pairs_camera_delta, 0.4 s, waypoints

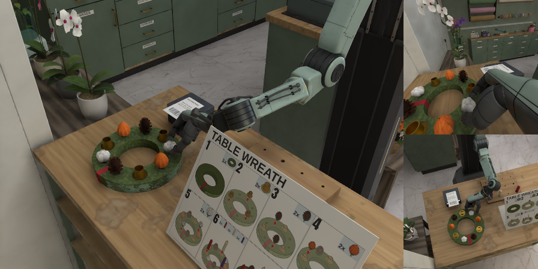R -87 30 1184, -62 70 37, -22 -60 77, 24, tips 19 26 149, 20 85 150, 8 54 75, -14 51 67. Camera 810, -1 -79 -61

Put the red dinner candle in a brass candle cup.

position x=+3 y=-18 z=-17 rotation rx=+0.0 ry=-0.4 rz=-0.3 grip=+7 thumb thumb_x=+0 thumb_y=-5 thumb_z=+0 index index_x=+0 index_y=+5 index_z=+0 middle middle_x=-1 middle_y=-1 middle_z=+11 ring ring_x=+0 ring_y=-2 ring_z=+11
